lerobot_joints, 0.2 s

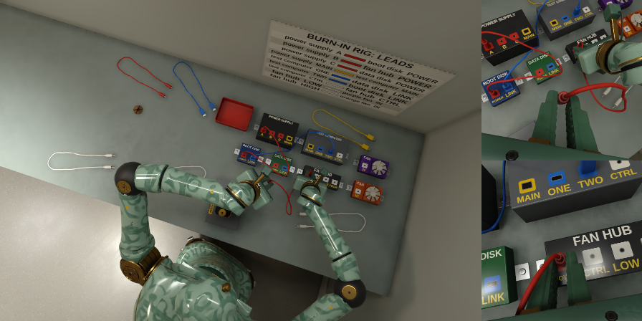R joints 121 22 -112 85 92 -61 73, 696 -81 57, 56 14 -81, 26 -97 1, 11. L joints 149 27 -101 102 126 -82 75, 546 42 275, 52 -24 -82, -42 -91 0, 11. Torso joints 193. Base. Camera 395 55 1272, 16 10 -98, 55 -83 1
{"right_j1.pos": 120.7, "right_j2.pos": 22.1, "right_j3.pos": -112.0, "right_j4.pos": 84.8, "right_j5.pos": 92.2, "right_j6.pos": -61.4, "right_j7.pos": 73.2, "right_grip.pos": 10, "left_j1.pos": 148.7, "left_j2.pos": 27.1, "left_j3.pos": -100.6, "left_j4.pos": 102.2, "left_j5.pos": 126.4, "left_j6.pos": -82.2, "left_j7.pos": 75.1, "left_grip.pos": 10, "t1.pos": 193.4, "forward.pos": 0.0, "left.pos": 0.0, "turn_left.pos": 0.0}

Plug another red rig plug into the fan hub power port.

{"right_j1.pos": 120.1, "right_j2.pos": 21.8, "right_j3.pos": -112.2, "right_j4.pos": 84.1, "right_j5.pos": 92.6, "right_j6.pos": -61.3, "right_j7.pos": 72.7, "right_grip.pos": 0, "left_j1.pos": 148.6, "left_j2.pos": 27.0, "left_j3.pos": -100.6, "left_j4.pos": 101.9, "left_j5.pos": 126.5, "left_j6.pos": -82.3, "left_j7.pos": 74.9, "left_grip.pos": 0, "t1.pos": 192.7, "forward.pos": 0.0, "left.pos": 0.0, "turn_left.pos": 0.0}
